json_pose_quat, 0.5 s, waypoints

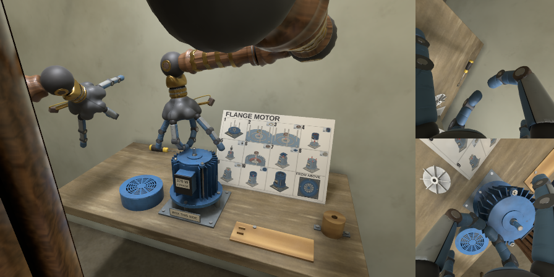R 582 59 193, -5 -15 -99, -100 7 4, 3, tips 0 -11 163, 128 0 171, 0 12 163, -128 0 171. L 581 410 290, 78 26 -57, -6 94 34, 24, tips 0 22 163, 144 0 160, 0 -22 163, -146 0 157. Base. Camera -138 -316 569, 85 35 -39, 37 -93 -2
{"right": {"position": [0.582, 0.059, 0.193], "rotation": [0.071, 0.682, -0.727, 0.038], "gripper": 0.003, "thumb": [0.000, -0.011, 0.163], "index": [0.128, 0.000, 0.171], "middle": [0.000, 0.012, 0.163], "ring": [-0.128, 0.000, 0.171]}, "left": {"position": [0.581, 0.410, 0.290], "rotation": [0.429, 0.047, 0.886, 0.172], "gripper": 0.024, "thumb": [0.000, 0.022, 0.163], "index": [0.144, 0.000, 0.160], "middle": [0.000, -0.022, 0.163], "ring": [-0.146, 0.000, 0.157]}, "base": [0.000, 0.000, 0.000]}

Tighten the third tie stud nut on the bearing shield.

{"right": {"position": [0.581, 0.059, 0.191], "rotation": [0.076, 0.663, -0.743, 0.042], "gripper": 0.000, "thumb": [0.000, 0.006, 0.149], "index": [0.124, 0.000, 0.173], "middle": [-0.002, -0.014, 0.138], "ring": [-0.124, 0.000, 0.173]}, "left": {"position": [0.581, 0.409, 0.289], "gripper": 0.025, "index": [0.146, 0.000, 0.157], "middle": [-0.001, -0.022, 0.163]}}
